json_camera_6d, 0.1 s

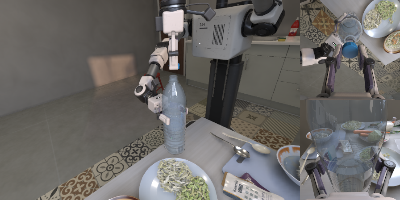R 98 57 506, 59 40 -70, -80 34 -49, 80. L 73 -114 432, 9 88 46, -15 47 -87, 31. Camera 469, -9 -88 -46
{"right": {"position": [0.098, 0.057, 0.506], "rotation": [-0.043, -0.849, -0.526, -0.803, 0.343, -0.487], "gripper": 0.080}, "left": {"position": [0.073, -0.114, 0.432], "rotation": [0.984, -0.007, -0.178, -0.154, 0.472, -0.868], "gripper": 0.031}}

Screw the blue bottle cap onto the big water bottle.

{"right": {"position": [0.099, 0.058, 0.507], "rotation": [-0.043, -0.850, -0.525, -0.803, 0.342, -0.487], "gripper": 0.070}, "left": {"position": [0.071, -0.110, 0.435], "rotation": [0.984, -0.007, -0.179, -0.155, 0.472, -0.868], "gripper": 0.000}}
